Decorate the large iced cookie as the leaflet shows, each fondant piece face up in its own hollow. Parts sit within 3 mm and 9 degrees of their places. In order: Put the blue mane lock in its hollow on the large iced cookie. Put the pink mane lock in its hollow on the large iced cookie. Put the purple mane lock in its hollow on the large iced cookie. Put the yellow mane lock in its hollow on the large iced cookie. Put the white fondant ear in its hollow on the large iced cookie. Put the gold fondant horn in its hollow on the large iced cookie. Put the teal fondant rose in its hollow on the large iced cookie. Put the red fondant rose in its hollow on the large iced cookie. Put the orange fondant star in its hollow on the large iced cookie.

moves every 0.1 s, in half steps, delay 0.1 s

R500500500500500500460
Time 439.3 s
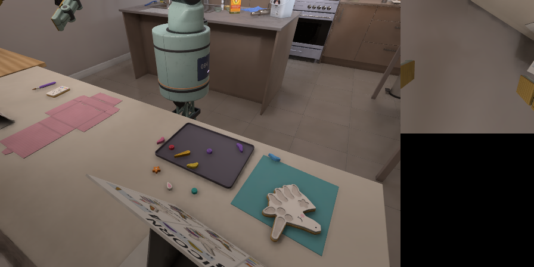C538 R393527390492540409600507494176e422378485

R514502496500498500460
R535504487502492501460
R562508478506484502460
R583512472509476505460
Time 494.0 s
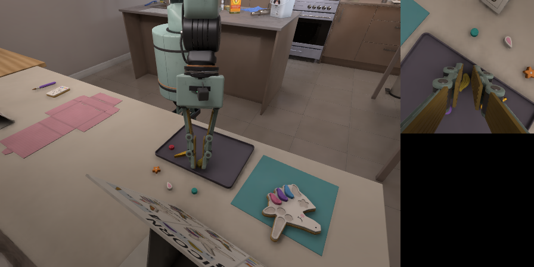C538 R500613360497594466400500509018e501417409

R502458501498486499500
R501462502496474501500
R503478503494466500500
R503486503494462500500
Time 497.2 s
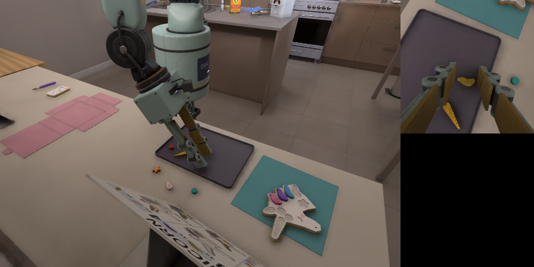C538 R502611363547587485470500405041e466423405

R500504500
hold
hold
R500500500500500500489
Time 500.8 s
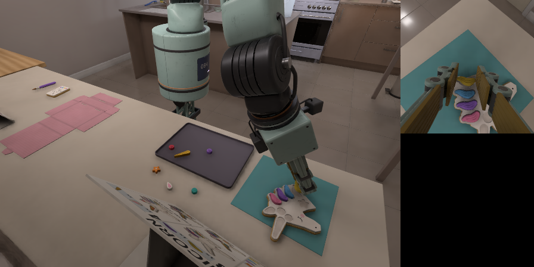C538 R565606335550587505510500400035e511436398

R499512502
R500518500
R498516499
R498512499
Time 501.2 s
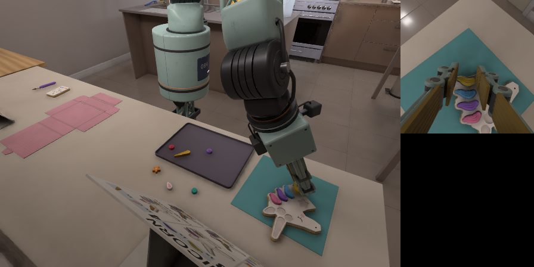C538 R565609335549587505510500401035e511438397

R500508500
hold
hold
hold
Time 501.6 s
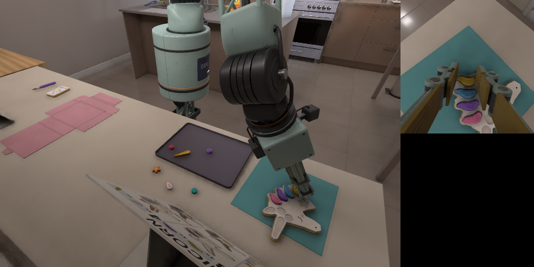C538 R565610335550587505510500400035e511439396

R500502500500500500515
R500502500500500500505
hold
hold
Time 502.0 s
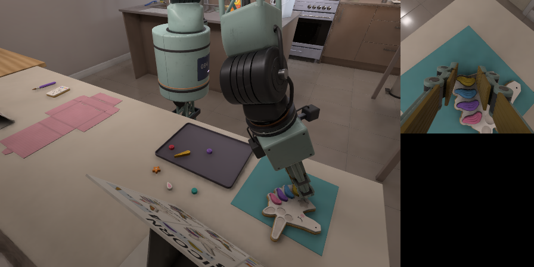C538 R565611335549587505510500400040e511439396

R500490500
R500472500
R492462500500508500491
R479462502500520500500
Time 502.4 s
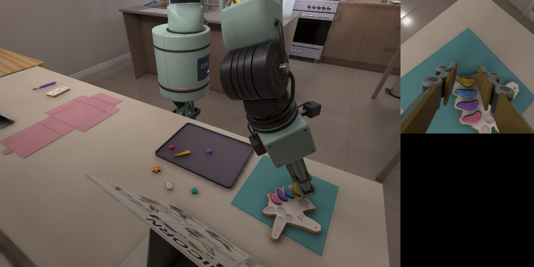C538 R565607335550587504509500400037e511438397

R466472503500532500500
R460482503500536500500
R458492502500538500500
R458496502500538500500
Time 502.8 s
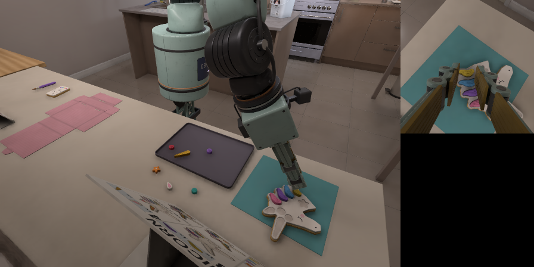C538 R558602335550587493487500401031e507429402

R460494503500540500500
R460496503500540500500
R458498502500538500500
R458498502500538500500
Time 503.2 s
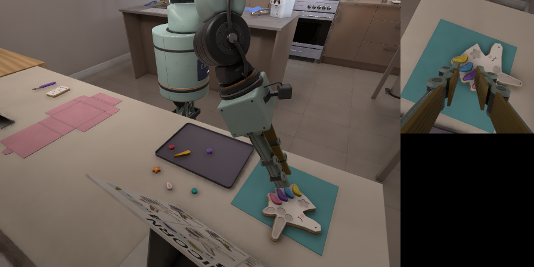C538 R550601336547586479459500409031e503423405

R457498504499538502500
R459500505499538502500
R458500502499540502500
R458500502500540500500
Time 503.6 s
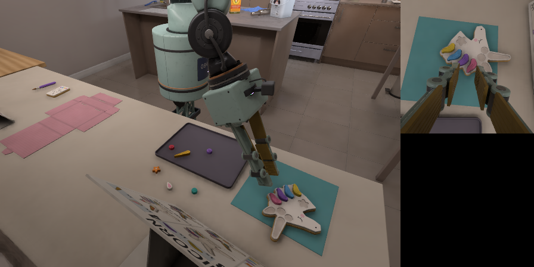C538 R541601337540586467436500423031e502419408

R457500504499540502500
R458500502499540502500
R458500502499540502500
R458500502499540502500
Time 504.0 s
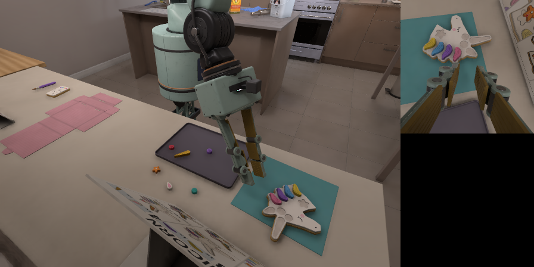C538 R532601337530585457417501444031e502417410

R458500502499540502500
R460500501499540504500
R460500501499540504500
R460500501499540504500
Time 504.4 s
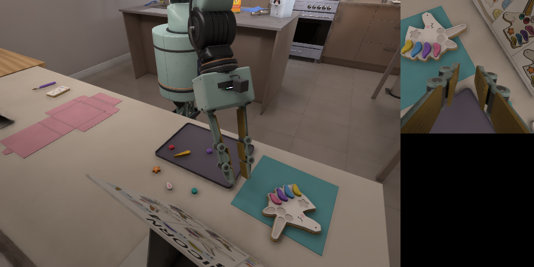C538 R523601338517585451405501469031e503415411

R458500501499540504500
R458500501499540504500
R460500503499542502500
R460502503499542502500
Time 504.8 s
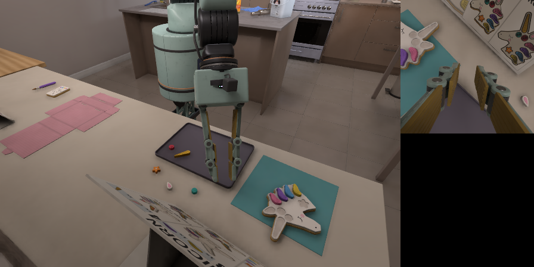C538 R514601339503585448400501496031e506415412

R460502501499540504500
R460502501499540504500
R458502501499542504500
R458504502499542504500
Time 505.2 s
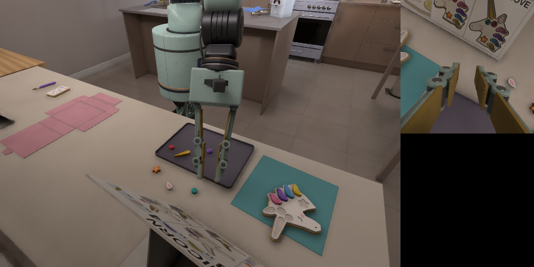C538 R506602339489585449403502524031e509415412

R460504503499540504500
R460504501499540504500
R460502501499540504500
R460504501501540504500
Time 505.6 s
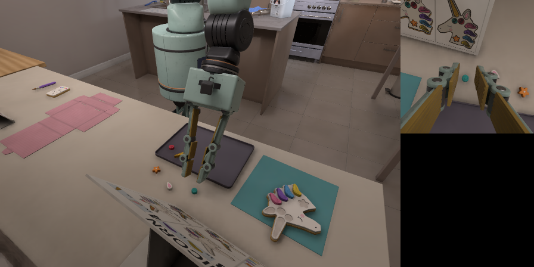C538 R497602340475585454414501550031e512417411

R460504501501540504500
R460508501499542504500
R460508501499540504500
R458508501499540504500
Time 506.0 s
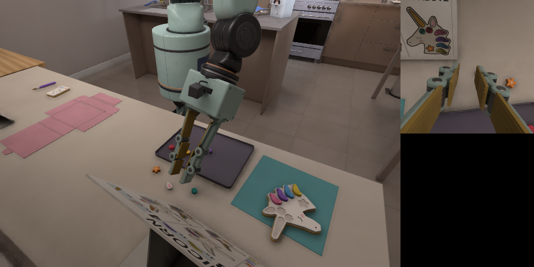C538 R489604341462585463431501573031e513419410

R460510501499538504500
R466512503501534502500
R477516502501524502500
R484516498499516502500
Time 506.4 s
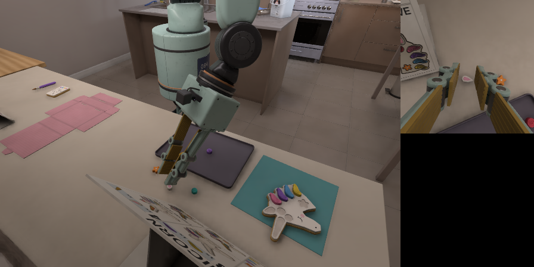C538 R481606342453585474451500587031e512424406

R492514500
R496508499499504502500
hold
hold
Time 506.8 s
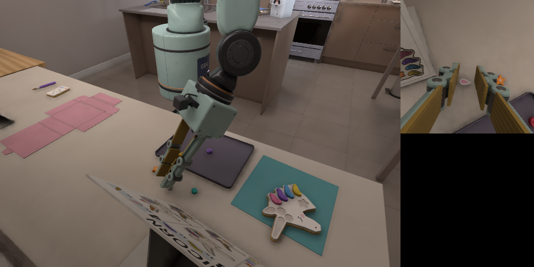C538 R480608342451584477457500590031e512427404

hold
R502508501
R502516501
R502522501
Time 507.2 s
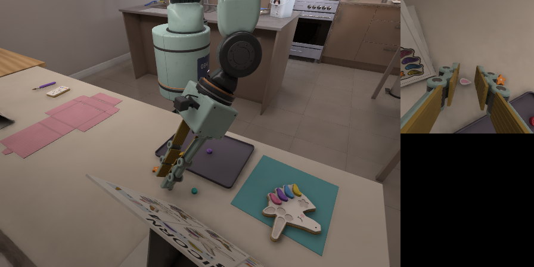C538 R480609342451584477456500590031e512428403

R500522500
R500518500
R500512500
hold
